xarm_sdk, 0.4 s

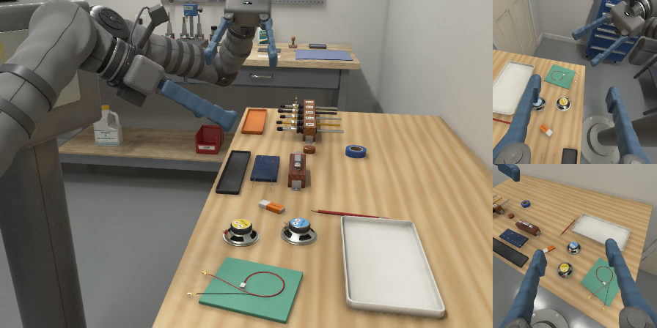R 485 9 293, 54 64 -54, 80 -59 9, 104. L 443 199 354, 28 -79 -55, -94 -34 1, 114. Camera 863 -628 516, -40 83 -39, 90 44 1
right.set_servo_cartesian([484.9, 9.3, 293.4, 170.3, -56.6, 61.6])
right.set_gripper_position(713)
left.set_servo_cartesian([442.8, 198.7, 353.8, 178.7, -56.9, -68.9])
left.set_gripper_position(781)

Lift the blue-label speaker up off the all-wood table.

right.set_servo_cartesian([525.0, 72.1, 214.9, 176.1, -47.1, 52.5])
right.set_gripper_position(610)
left.set_servo_cartesian([471.9, 225.5, 306.7, 176.3, -55.6, -86.6])
left.set_gripper_position(734)
